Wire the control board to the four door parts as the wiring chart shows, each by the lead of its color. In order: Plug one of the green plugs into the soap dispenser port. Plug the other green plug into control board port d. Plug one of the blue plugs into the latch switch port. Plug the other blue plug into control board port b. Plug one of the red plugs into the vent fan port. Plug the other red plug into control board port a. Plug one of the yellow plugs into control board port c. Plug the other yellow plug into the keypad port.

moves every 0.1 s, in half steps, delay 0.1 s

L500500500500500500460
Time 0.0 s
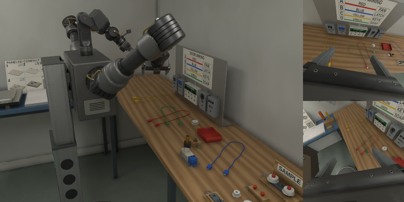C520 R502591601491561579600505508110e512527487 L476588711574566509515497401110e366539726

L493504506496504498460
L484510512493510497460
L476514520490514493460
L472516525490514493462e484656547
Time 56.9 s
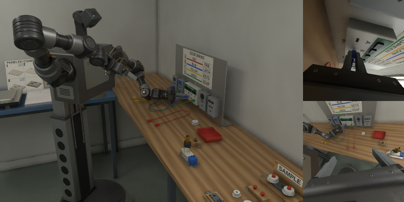C520 R468591587553561559572505431110e389526504 L559665716596500473500400499012e468626775

hold
hold
hold
L512498503
L520498504
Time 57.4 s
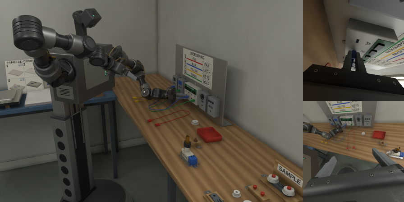C520 R468591587553561559572505431110e389526504 L560665716596500473500400499012e468625775

L524500504
L527500503500498500500
hold
L514500502
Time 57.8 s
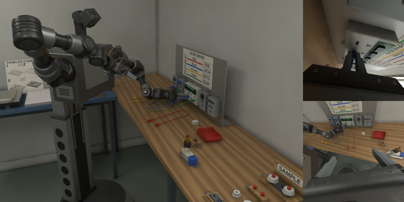C520 R467590587553561559572504431110e389526504 L561665716596500473500400500012e469626774

L506500501
L497498501
hold
hold
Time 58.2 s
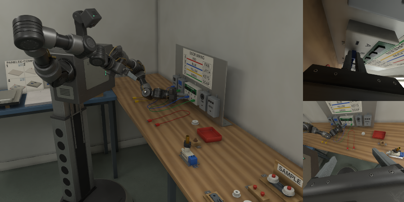C520 R468591587553561559572505431110e389526504 L561665716596501473501400500012e469625774

L498498499
R500500500 L497498501
hold
L497500501500500500520
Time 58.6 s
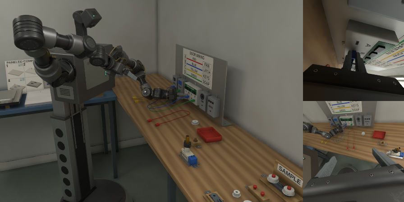C520 R468591587553561559572505431110e389526504 L561665716596501473501400500012e469625774

hold
hold
hold
hold
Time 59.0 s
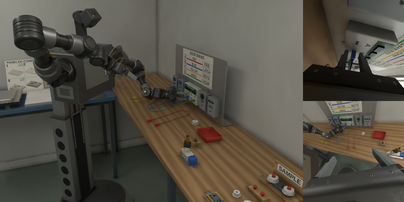C520 R468591587553561559572505431110e389526504 L561665717596501473501400500032e469625775

L501500498
L491498500
L473498506
L458496510
L452490514
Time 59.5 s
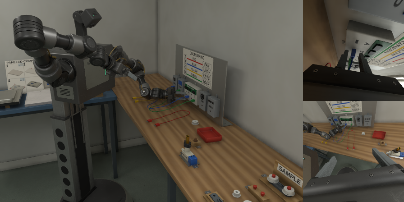C520 R468591587553561559572505431110e389526504 L557665717596501473501400499032e468624775

L458472512e500466515
L470450509e512450516
L483444504
L490450502
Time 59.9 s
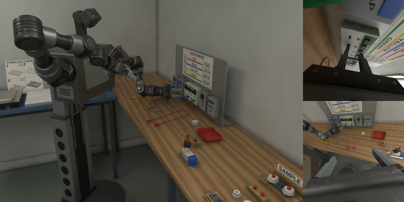C520 R468591587553561559572505431110e389526504 L550658719596501473501400499032e467617779

L493464497500504496510
L494472489500510491500
L492476479499518487500
L491472470500526480500
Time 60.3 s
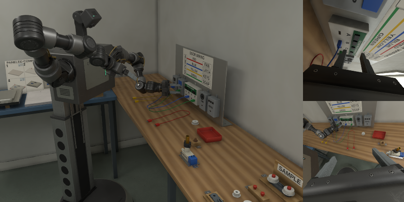C520 R468591587553561559572505431110e389527504 L548651718595498469497400499042e470610780

L487466464502530477500
L486464461502530475500
L485464460502530475500
L483462460500530474500
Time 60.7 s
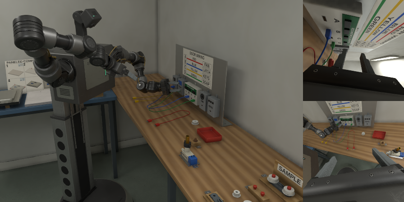C520 R468591587553561559572505431110e389527504 L546644711585484451482402500042e471609780

L483460460501532472500
L482462462501530472500
L482462462503530473500
L481462459503528473500
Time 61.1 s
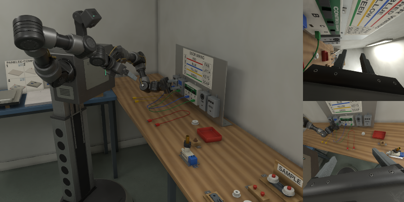C520 R468591587553561559572505431110e389527504 L542636703569470434464407505042e472609780

L481460459502528470500
L480462461502528470500
L480460461503528469500
L480462461505526469500
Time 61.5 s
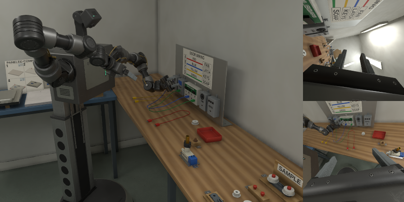C520 R468591587553561559572505431110e389527504 L539628694547459422447416512042e474611779

L477464457504526471500
L475466456504526471500
L475468456505526469500
L474470454506526467500
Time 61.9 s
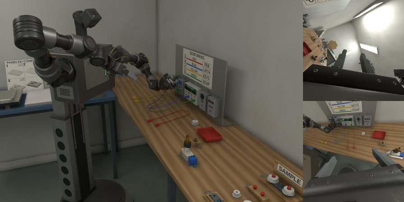C520 R468591587553561559572505431110e389526504 L534621686523454414434428521042e476612777

L473476453506524467500
L472480450506524467500
L468486449506524467500
L467494446506522467500
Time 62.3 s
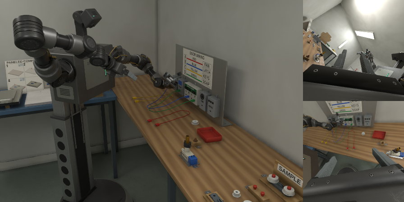C520 R468591587553561559572505431110e389526504 L529617676498455411423444531042e481614774

L466506448507522468500
L466518448510522467500
L466528452510522467500
L466538457510520467500
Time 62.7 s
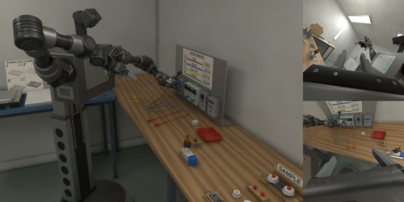C520 R468591587553561559572505431110e389526504 L522618665474463411418460541042e487616769

L467546461511520465500
L470552465513520466500
L468558468513520466500
L470560474513518466500
